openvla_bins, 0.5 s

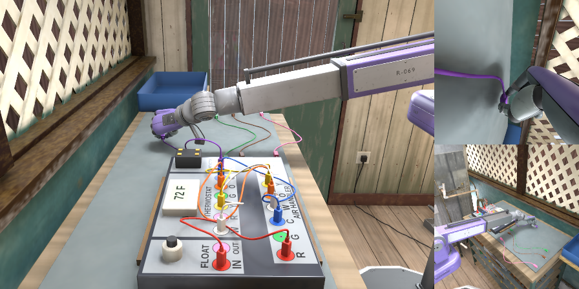R -171 -28 1141, -14 28 95, -98 7 -16, 0, tips 15 39 122, 15 64 122, 6 35 82, -8 29 71, -17 30 63. Base. Camera 467, 0 -92 -40

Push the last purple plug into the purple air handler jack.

173 114 81 77 117 110 0 128 129 127 129 126 127 128 128 125 128 128 126 128 128 127 128 128 128
